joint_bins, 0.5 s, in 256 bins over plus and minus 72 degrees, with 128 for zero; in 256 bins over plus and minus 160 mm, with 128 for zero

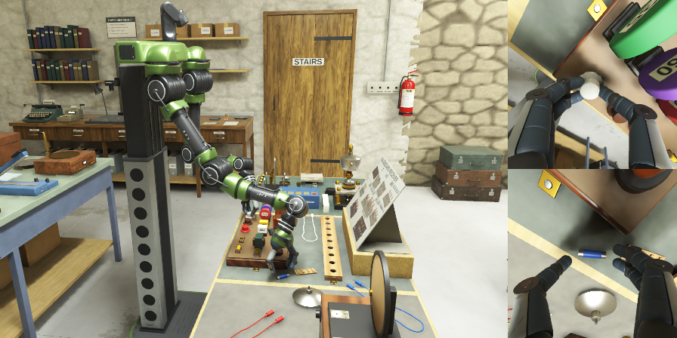R joints 16 28 53 -34 -102 -59, 551 -421 43, 0 0 -100, 75 67 0, 60, tips 0 -39 146, 12 38 147, -12 38 147. L joints -30 -14 109 16 -58 157, 372 15 68, -3 -2 -100, 65 -76 0, 18, tips 0 16 143, 12 -19 145, -12 -19 145. Torso joints 729. Base. Camera 629 -1693 801, -13 95 -29, 99 14 -1

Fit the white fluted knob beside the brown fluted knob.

128 130 120 129 133 131 113 128 131 128 128 125 128 128 126 128 128 128 128 128 128 128 7 128 142 136 128 116 133 128 115 134 128 128 128 128
